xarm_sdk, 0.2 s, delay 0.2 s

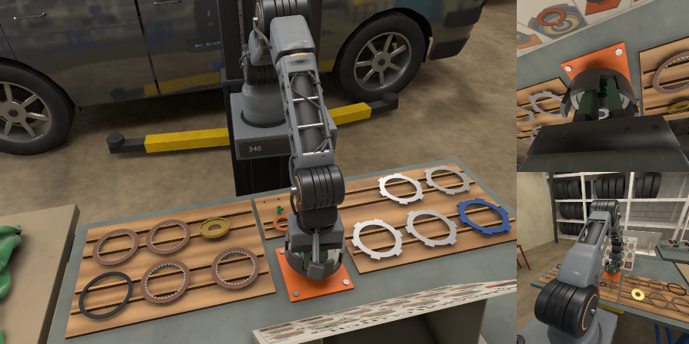R 590 26 89, 0 0 -100, -4 -100 0, 17. Base. Camera 1009 -102 673, -77 5 -64, 11 99 -5
arm.set_servo_cartesian([590.4, 26.3, 88.7, 180.0, -0.1, -2.3])
arm.set_gripper_position(150)
base.move(0.0, 0.0, 0.0)

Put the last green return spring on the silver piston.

arm.set_servo_cartesian([582.3, 24.9, 120.6, 180.0, -0.1, -2.3])
arm.set_gripper_position(177)
